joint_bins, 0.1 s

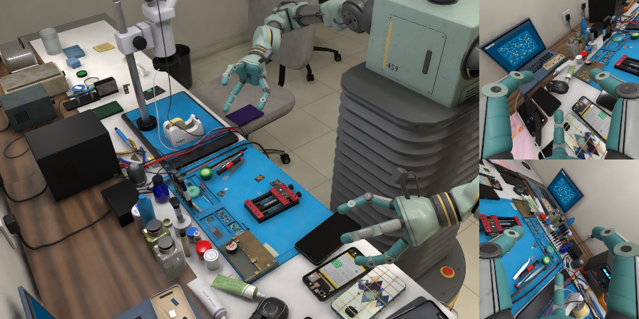R joints -16 70 9 140 55 -33 113, 447 -268 217, 81 51 -27, 57 -80 19, 116, tips 0 -67 147, 56 32 147, -56 32 147. L joints 18 44 0 125 -137 73 -103, 536 255 205, 76 -52 -38, -50 -85 16, 95, tips 0 60 147, 46 -26 147, -46 -27 147. Torso joints 293. Camera 963 594 844, -39 -66 -64, -83 55 -7

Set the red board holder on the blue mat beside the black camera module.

154 130 104 127 133 117 122 122 128 126 127 133 131 128 123 131 127 140 125 114 122 118 140 137 138 128 126 128 126 129 128 130 129 128 128
